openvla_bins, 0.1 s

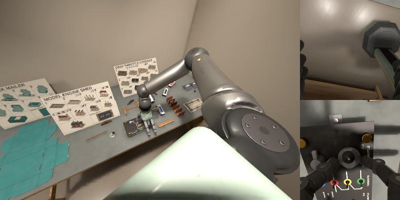R -27 164 756, 1 65 76, 42 69 -60, 30, tips 0 -25 145, 23 103 129, 0 23 147, -23 102 129. L -548 335 179, 0 66 75, 82 -43 37, 126, tips 0 76 145, 23 -74 147, 0 -74 147, -23 -74 147. Base. Head -34 49. Camera 740, 0 -66 -75

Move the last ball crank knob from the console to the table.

128 128 128 128 128 128 57 128 130 128 128 128 128 128 126 128 128 128 128 128 128 128 128 128 128 255 128 128 128 128 128 128 128 128 128 128 128 128 128 128 128 128 128
